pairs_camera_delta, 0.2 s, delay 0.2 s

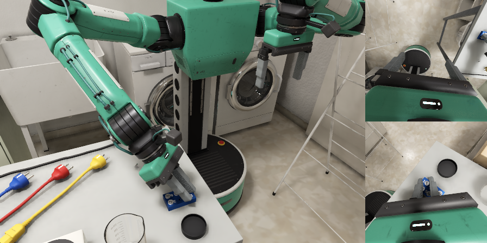R 12 166 601, 60 76 23, -35 52 -78, 17. L 246 -110 654, 0 82 57, -92 23 -33, 110. Camera 507, 0 -82 -57

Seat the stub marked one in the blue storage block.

R: position x=-2 y=-14 z=-8 rotation rx=-1.0 ry=-2.1 rz=-0.9 | L: position x=+0 y=+0 z=+0 rotation rx=-0.1 ry=+0.0 rz=+0.0
